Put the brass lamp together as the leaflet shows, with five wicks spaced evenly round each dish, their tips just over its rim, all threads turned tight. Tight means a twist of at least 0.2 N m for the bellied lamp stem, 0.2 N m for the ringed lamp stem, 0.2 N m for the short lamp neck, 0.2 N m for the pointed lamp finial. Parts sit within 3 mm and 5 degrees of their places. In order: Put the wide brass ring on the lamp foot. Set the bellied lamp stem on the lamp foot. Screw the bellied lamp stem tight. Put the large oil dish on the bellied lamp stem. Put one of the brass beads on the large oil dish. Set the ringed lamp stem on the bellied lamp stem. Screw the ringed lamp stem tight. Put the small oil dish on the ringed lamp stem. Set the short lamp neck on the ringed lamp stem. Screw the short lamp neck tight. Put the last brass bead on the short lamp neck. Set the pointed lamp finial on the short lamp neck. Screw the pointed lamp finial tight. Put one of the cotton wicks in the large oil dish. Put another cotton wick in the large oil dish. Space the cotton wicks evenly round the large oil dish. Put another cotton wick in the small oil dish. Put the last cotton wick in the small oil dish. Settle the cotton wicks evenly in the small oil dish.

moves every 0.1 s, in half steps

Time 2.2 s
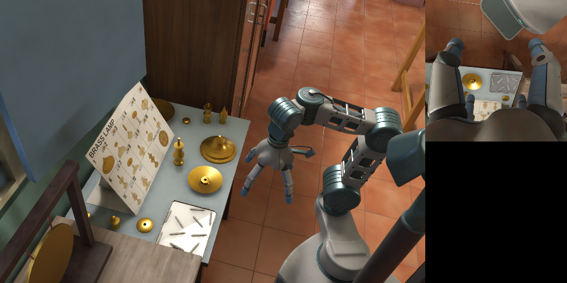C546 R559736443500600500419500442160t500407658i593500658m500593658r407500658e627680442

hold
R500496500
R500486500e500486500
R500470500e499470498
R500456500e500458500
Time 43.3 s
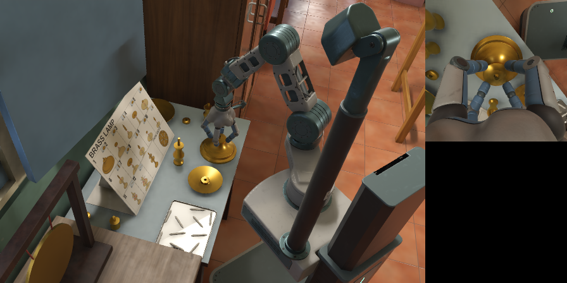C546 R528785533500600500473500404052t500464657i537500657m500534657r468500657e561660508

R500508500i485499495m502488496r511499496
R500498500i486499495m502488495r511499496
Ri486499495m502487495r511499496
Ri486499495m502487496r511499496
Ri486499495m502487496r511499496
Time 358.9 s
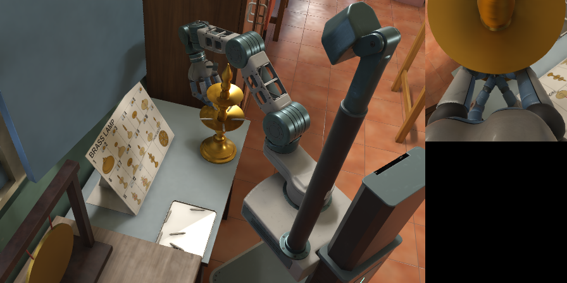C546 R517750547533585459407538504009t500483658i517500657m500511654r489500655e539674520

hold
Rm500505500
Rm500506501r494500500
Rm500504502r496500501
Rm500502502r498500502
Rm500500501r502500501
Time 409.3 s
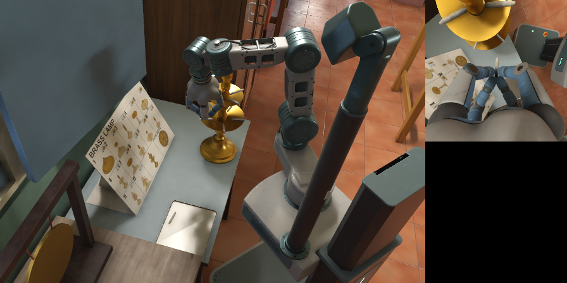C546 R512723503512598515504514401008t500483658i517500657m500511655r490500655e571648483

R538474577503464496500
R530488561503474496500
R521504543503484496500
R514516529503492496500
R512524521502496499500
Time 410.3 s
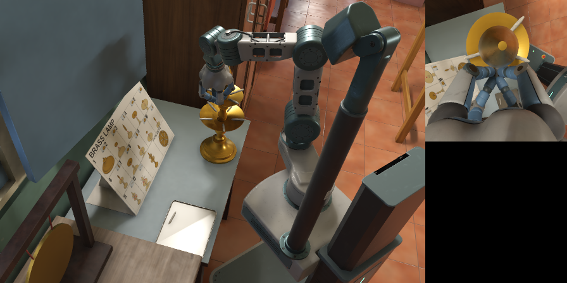C546 R521724520511598518525515405008t500483658i517500657m500511655r490500655e578648486

hold
hold
Rm500505500r495500500
hold
Rm500505500
Rm500505500r495500500
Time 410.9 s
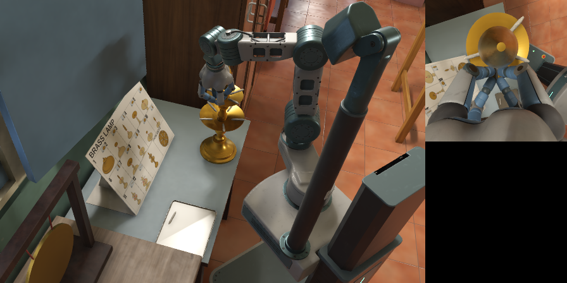C546 R521724520511598518525515405012t500483658i517500657m500515655r486500654e578648486

Rm500504502r496500502
Rm500502502
Rm500500502r500500502
Rr500500501
Rm500500501r500500501
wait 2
R498488496i499500500m500499500r501500500
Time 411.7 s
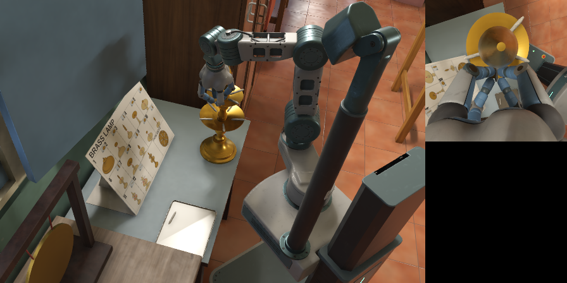C546 R521724520511598518525515405016t500483658i517500657m500518657r482500657e578648486

R495476494500502500500
R490478489501506502500
R485488483500516504500
R468504467498540510500
R448520450495562516500
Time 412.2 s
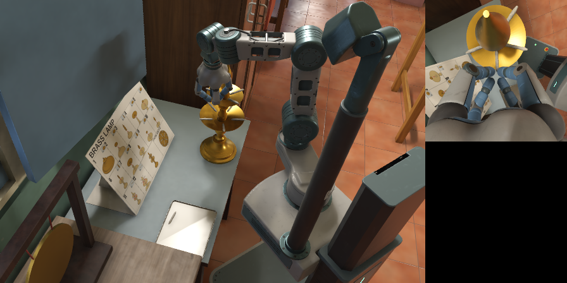C546 R517721516509598517510516402015t500483658i517500657m500517657r483500657e575648485

R438532437494576519500
R438536433492584520500
R443544430488588517500e479510508
R450554431484588517500
R462564436482588513500
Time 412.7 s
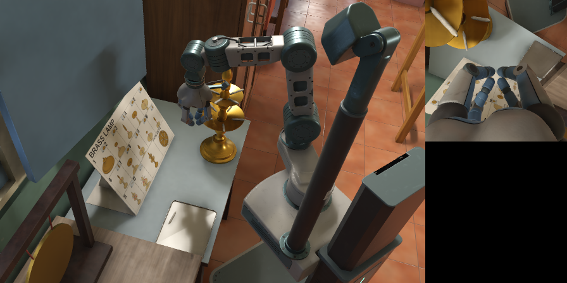C546 R501732498502600505437505422015t500483658i517500657m500517657r483500657e569650486

R471574436478586511500
R478584437477584507500
R485588438476584505500
R487590437474584502500
R486590436472582498500
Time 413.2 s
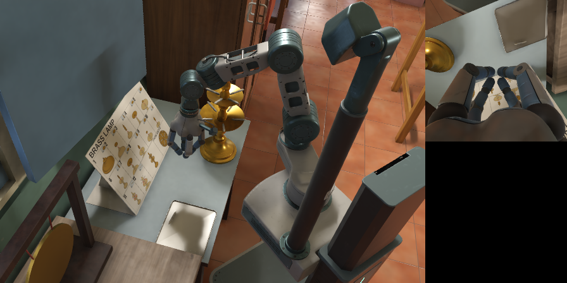C546 R495754480495599487401493490015t500483658i517500657m500517657r483500657e560652487

R486588436471582494500
R486586436469582491500
R483586435468582489500e437540504
R482586433468582485500e438546501
R482584433466582481500e433550500
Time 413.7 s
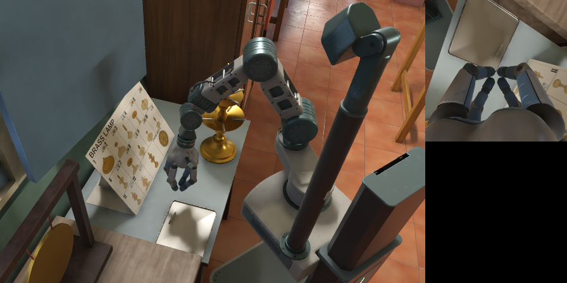C546 R490777462488594468422511561015t500483658i517500657m500517657r483500657e543661487

R483580435464576482500e428552500
R487566451472558485500e439548499
R494548470482536491500
R497526486489518496500
R500510496
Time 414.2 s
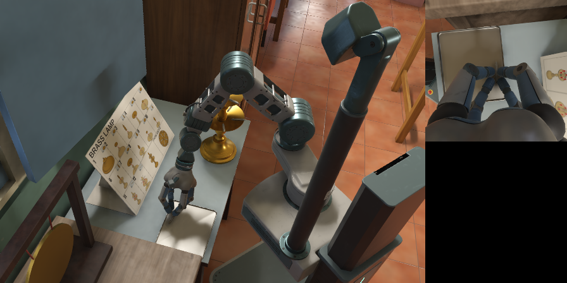C546 R487792451482588456458534584015t500483658i517500657m500517657r483500657e530672486

hold
hold
hold
R500516500
R500528500500498500500
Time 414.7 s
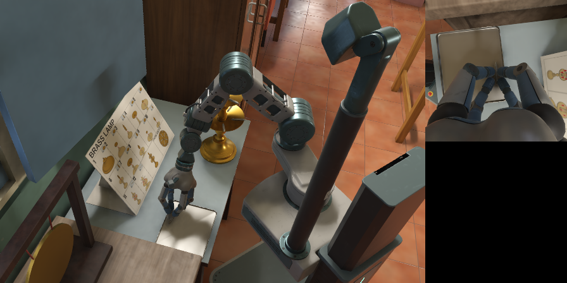C546 R487794451482588455458534584015t500483658i517500657m500517657r483500657e529673486

R500528500
R502518499
R502508499
Rm500501501r499500501
hold
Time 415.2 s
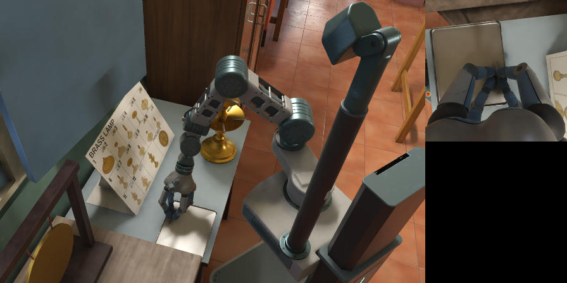C546 R487798451482588455458534584013t500483658i517500657m500515656r485500656e527676487

R500504500m500502502
Rm500495500r505500500
Rm500489494r511500494
Rm500491495
Rm500494496r506500496
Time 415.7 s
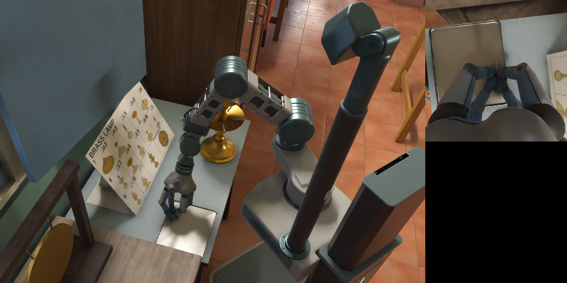C546 R487798451482588455458534584008t500483658i517500657m500510655r490500655e526676487

Rm499497498r504501498
hold
hold
hold
hold
hold
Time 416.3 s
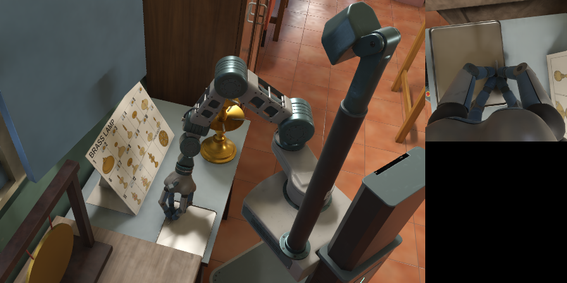C546 R487798451482588455458534584008t500483658i517500657m500510654r489500654e526676487

R499476507502500499500
R498452519
R496432542504498498500
R492420564505496497500
R488414575504496496500
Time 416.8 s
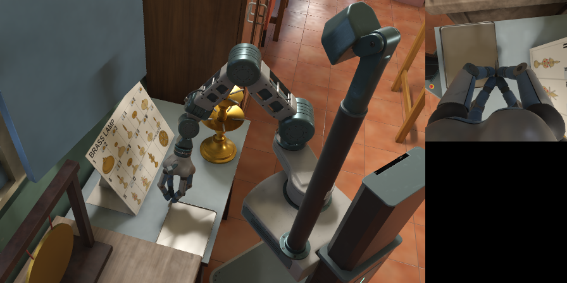C546 R486782461484589458457532584008t500483658i517500657m500511655r489500655e535667490

R489414577504496496500
R489414577507494496500
R490414579509492496500
R492414580510490497500
R493416581511486499500
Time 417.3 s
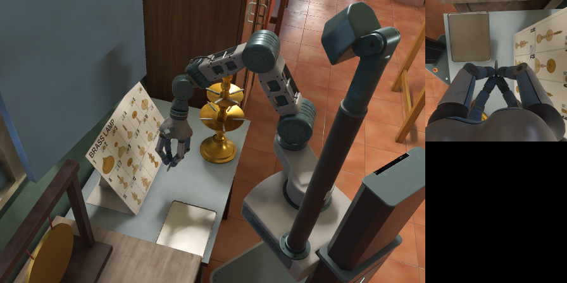C546 R484759482488592464452527583008t500483658i517500657m500511655r489500655e547659496

R496418582513480500500
R499420583516476501500
R504424585516476501500
R509428587516478501500
R516436590515482499500
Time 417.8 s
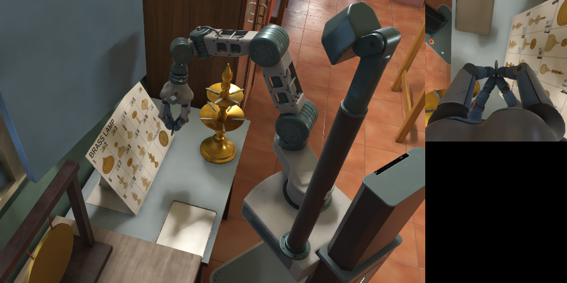C546 R485739505493597475435515575008t500483658i517500657m500511655r489500655e552656499

R523442591515484499500e512506525
R531450594514488497500
R540456599512492496500
R544462599512496496500
R547466600512496496500
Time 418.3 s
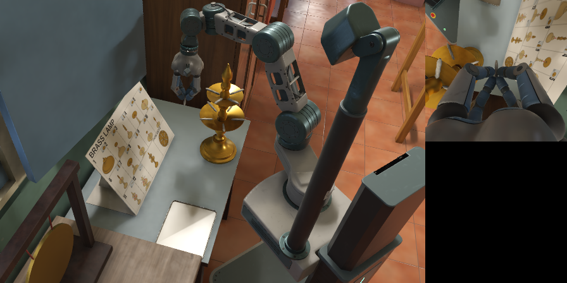C546 R495727531496599486430507571008t500483658i517500657m500511655r490500655e556657506

R550466600512498496500
R548466597511498495500
R549472581507496496500
R551478562505496497500
R564486535498496496500e493486477
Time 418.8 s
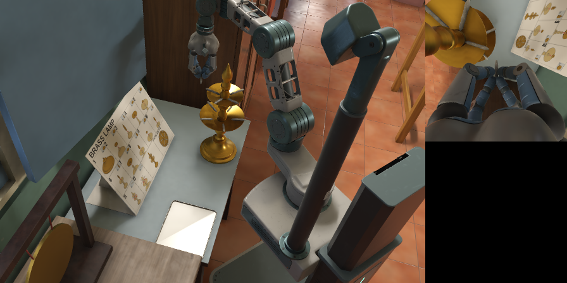C546 R509720552499600492428505569008t500483658i517500657m500511655r490500655e557657511

R580498508492496497500e495484467
R581508478487496497500e519484475
R581512469485496496500e538486486
R562518472486496498500e541480480
R529526472e534480470
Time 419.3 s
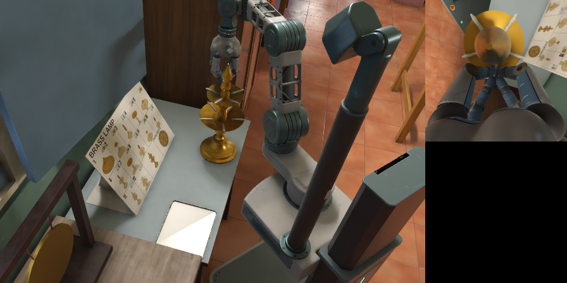C546 R527723547500598481426513565008t500483658i517500657m500511655r490500655e563652504

R509520482
R505508493
hold
hold
hold
hold
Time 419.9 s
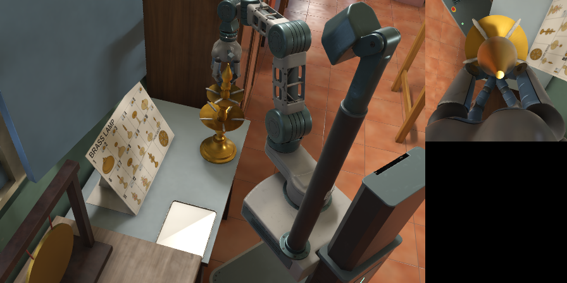C546 R528725545501598481425513565008t500483658i517500657m500511655r490500655e566651501

Rm500505500r495500500
hold
Rm500505500r495500500
Rm500506501r493500501
Rm500504502r496500502
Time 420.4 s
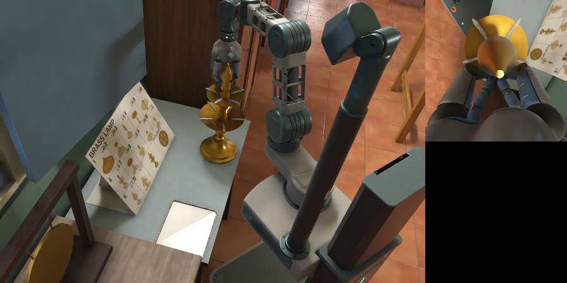C546 R528725546501598481425513565014t500483658i517500657m500516655r484500655e566651501

Rm500502502r498500502
Rm500500501r501500501
Rm500498501r503500501
Rm500496500r505500500
Rm500495500
Rm500497501r501500501
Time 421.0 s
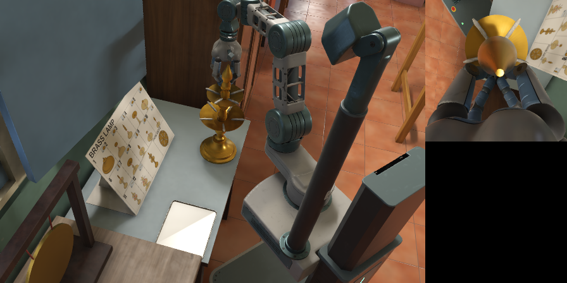C546 R528725546501598481425513565012t500483658i517500657m500515656r486500656e566651501

Rm500502501r497500501
R500498500
R497490504m500504501r496500501
R496482506r497500501
R504480507502502499500m500501500r499500500e483514529
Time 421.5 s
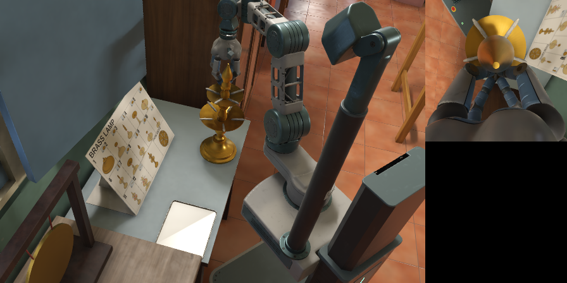C546 R528722546501598481425513565015t500483658i517500657m500517658r483500657e564652502

R512484507502508499500e503510525
R519492511503516501500e531494505
R525500514505524502500
R534506514507528501500
R536508514507530501500
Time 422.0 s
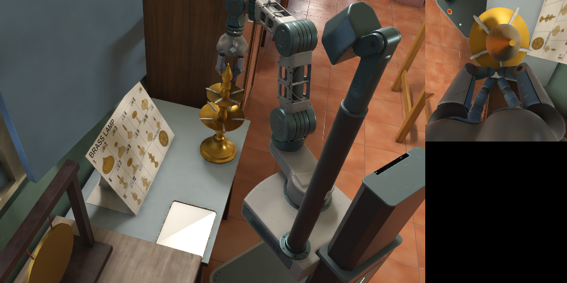C546 R533721549498599485437510577015t500483658i517500657m500517657r483500657e572650501

R537506515509536500500
R553502516509558500500
R567496509504578500500
R559490489500590500500
R535488467496592500500
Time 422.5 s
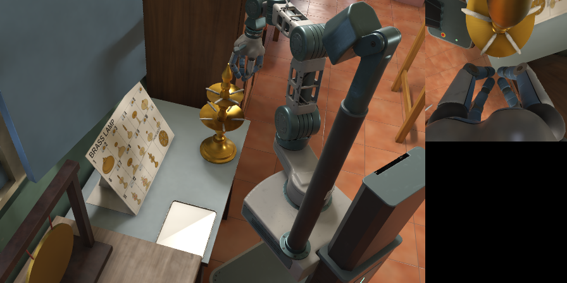C546 R547721552491599493491506599015t500483658i517500657m500517657r483500657e580648492

R502486441496586500500
R482488431496574502500
R477498444496550502500e503502447
R482508469496526502500
R491510491498510501500
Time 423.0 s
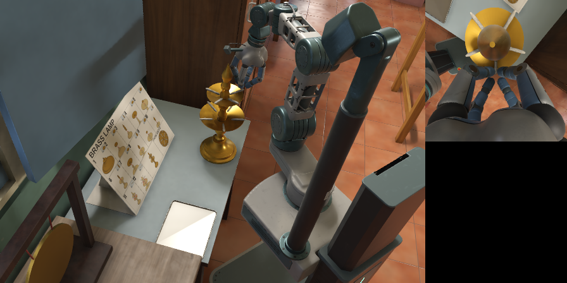C546 R544720538487599496546509588015t500483658i517500657m500517657r483500657e581647477

hold
R499500498
hold
hold
R500502500
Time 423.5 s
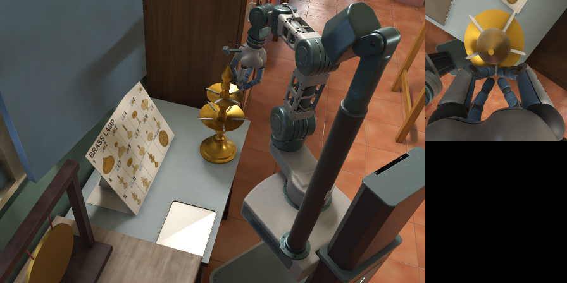C546 R544720538487599496547510588015t500483658i517500657m500517657r483500657e581647476

R495512498
R487522495
R487522495
R489516496
R496508500
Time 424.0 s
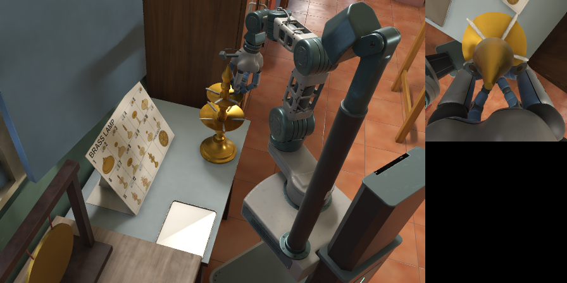C546 R541724537487599496547510588015t500483658i517500657m500517657r483500657e580647476

hold
Rr500500501
hold
Rm500495500r505500500
Rm500489495
Rm500489494r511500494
Rm500489494
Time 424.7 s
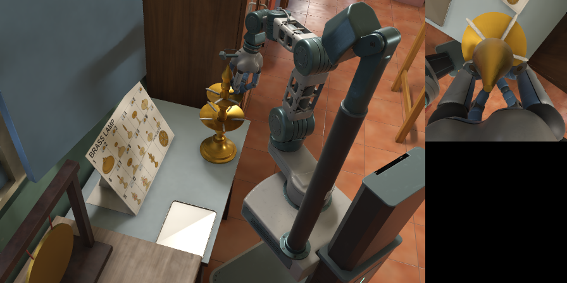C546 R541725537487599496547510588008t500483658i517500657m500510655r488500656e580647476

Rm500489494r508500495
hold
Rm500490494r508500496
hold
hold
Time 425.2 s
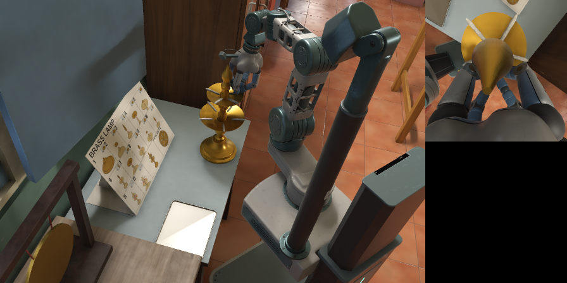C546 R541725537487599496547510588007t500483658i517500657m500509654r489500655e580647476

hold
R499494498
R500490500500498500500
R500494500500492500500
R499500503500490500500
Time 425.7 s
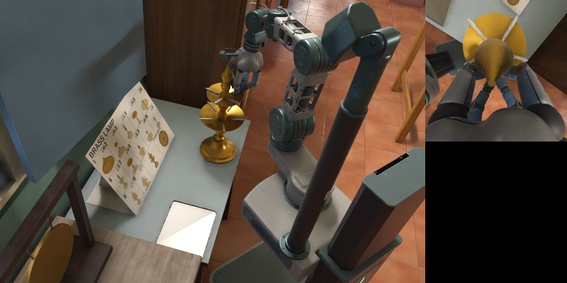C546 R541724537487599496545509589007t500483658i517500657m500509654r489500655e580647477

R499504503500492500500
R500506500
R500506500
hold
hold
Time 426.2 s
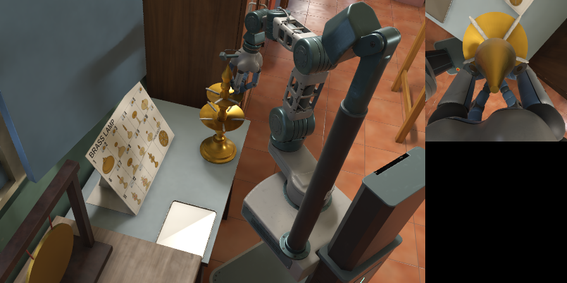C546 R541725537487599496541509591007t500483658i517500657m500509654r489500655e580647477

hold
hold
Rm500505500r495500500
hold
Rm500505500
Rm500505500r495500500
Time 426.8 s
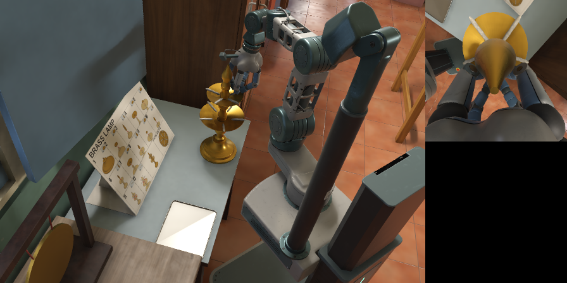C546 R541725537487599496541509591011t500483658i517500657m500514654r485500655e580647477

Rm500505501r496500501
Rm500503502r498500502
Rm500501502
Rr501500501
Rm500500501r501500501
Rr502500501
hold
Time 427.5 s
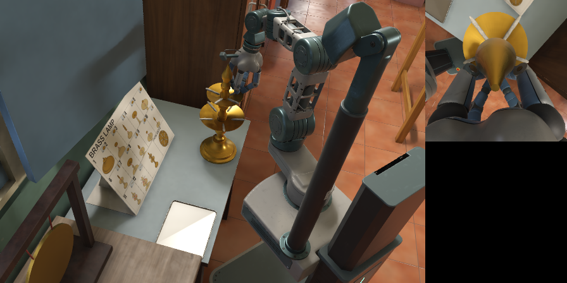C546 R541724537487599496541509591015t500483658i517500657m500518657r483500657e580647477

Rr500500501
R498500501t500494500i506500501m500505501r493500501
R500490500t500482500i518500500m500517501r479500500
R504480500i517500500r476500499
R511476504m500511500r486500500
R517480507499498498500r497500500
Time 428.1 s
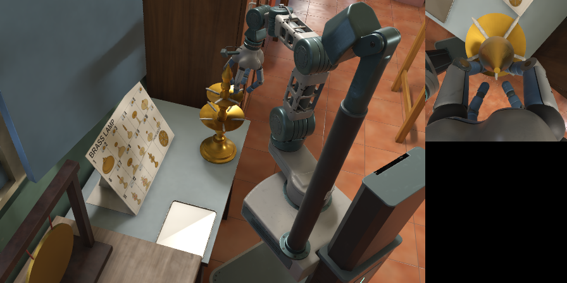C546 R542721538487599496541509591048t500466658i533500657m500533658r463500657e580647477

R538490515r502500500
R561498524502500495500
R580502532504500494500
R588502534503500492500r501500500
R590502534501502493500
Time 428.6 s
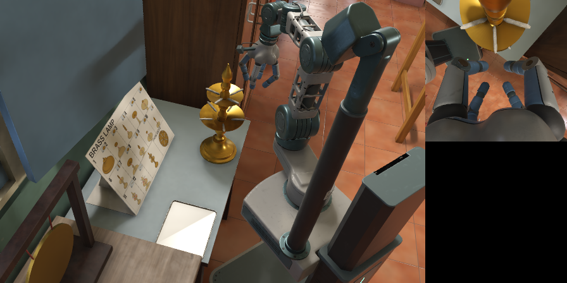C546 R559720544491600497541506591050t500466658i535500657m500535658r465500657e584647478

R582502531501500493500
R560502522502500495500
R536502514502500495500
R516500505
hold
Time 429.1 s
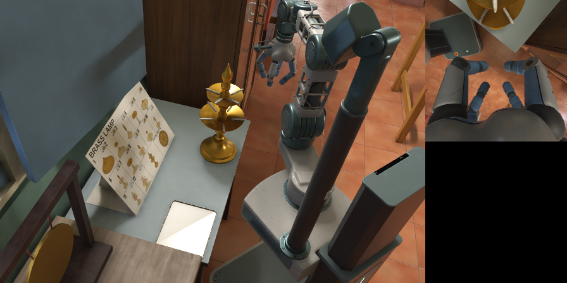C546 R573721550495600498541504591050t500466658i535500657m500535658r465500657e588647481

hold
hold
hold
hold
hold
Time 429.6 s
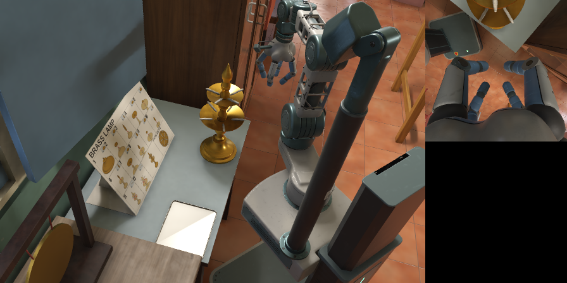C546 R573721550496600498541504591050t500466658i535500657m500535658r465500657e588647480

hold
hold
hold
hold
